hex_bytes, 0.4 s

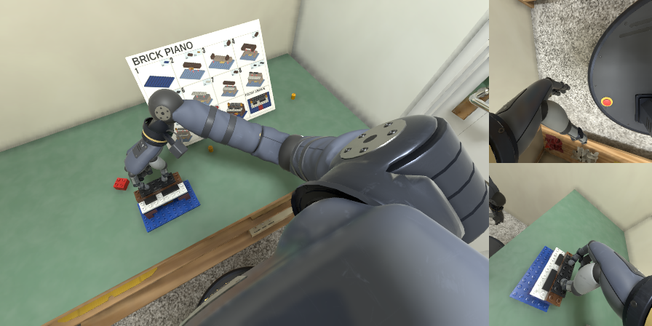R -239 540 279, 4 100 -6, -86 1 -51, 21, tips 15 22 125, 15 71 126, 7 45 63, -10 43 56, -22 42 51. L -184 977 -268, 65 66 -38, 69 -72 -8, 96, tips 15 12 123, 21 -106 124, 4 -106 125, -13 -107 122, -28 -104 102. Base. Head -43 58. Camera 1436, 0 85 53, 100 0 0

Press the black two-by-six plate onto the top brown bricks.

7F87E88BD8258157E6F02800800800800800800800800800800800800800800800800800800800800800000800800800800800800800800800800800800800800800800800800800800
